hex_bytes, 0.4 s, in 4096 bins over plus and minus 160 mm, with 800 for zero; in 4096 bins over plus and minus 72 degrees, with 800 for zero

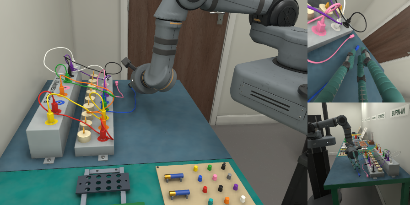R -57 369 928, -31 41 86, -12 -91 39, 22. Base. Camera 415, 3 44 90, 100 -6 0

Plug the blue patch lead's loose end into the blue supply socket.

7FE82A8B58087F97F0D4E800800800
